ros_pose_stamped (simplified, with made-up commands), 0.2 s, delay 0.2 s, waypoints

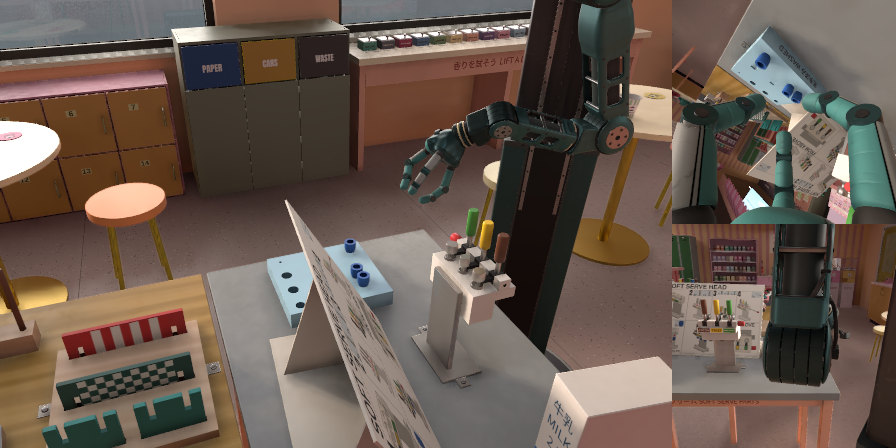R 220 -302 180, 50 -47 -73, 60 79 -10, 44, tips 0 -30 152, 26 15 153, -26 15 153. Base. Camera 1322 -150 750, -82 -25 -52, -29 96 0
pose: {position: {x: 0.2204, y: -0.3021, z: 0.1805}, orientation: {x: 0.279, y: 0.886, z: -0.160, w: 0.335}}
gripper: {position: 0.0436}
thumb: {thumb_x: 0.0000, thumb_y: -0.0299, thumb_z: 0.1525}
index: {index_x: 0.0260, index_y: 0.0150, index_z: 0.1526}
middle: {middle_x: -0.0263, middle_y: 0.0152, middle_z: 0.1526}
base: {forward: 0.0000, left: 0.0000, turn_left: 0.000}

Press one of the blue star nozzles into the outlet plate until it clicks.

pose: {position: {x: 0.2195, y: -0.3029, z: 0.1805}, orientation: {x: 0.276, y: 0.885, z: -0.158, w: 0.340}}
gripper: {position: 0.0434}
thumb: {thumb_x: 0.0000, thumb_y: -0.0292, thumb_z: 0.1528}
index: {index_x: 0.0256, index_y: 0.0147, index_z: 0.1529}
middle: {middle_x: -0.0259, middle_y: 0.0149, middle_z: 0.1530}
base: {forward: 0.0179, left: -0.0005, turn_left: -0.060}
